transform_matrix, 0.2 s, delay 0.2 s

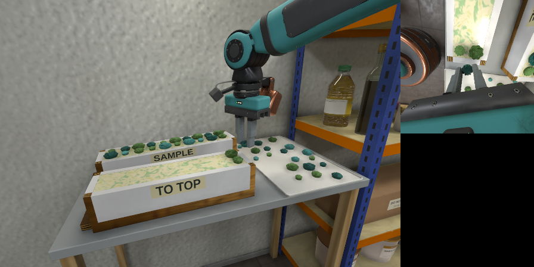R 633 288 139, 0 -1 -100, 92 38 0, 25. Camera 184 507 334, 92 -20 -33, -23 -97 -5
matrix: -0.382 0.924 0.000 0.633 0.924 0.382 -0.008 0.288 -0.007 -0.003 -1.000 0.139; gripper: 0.025

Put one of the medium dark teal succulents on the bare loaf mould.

matrix: -0.267 0.964 -0.004 0.646 0.964 0.267 0.002 0.355 0.003 -0.004 -1.000 0.129; gripper: 0.023
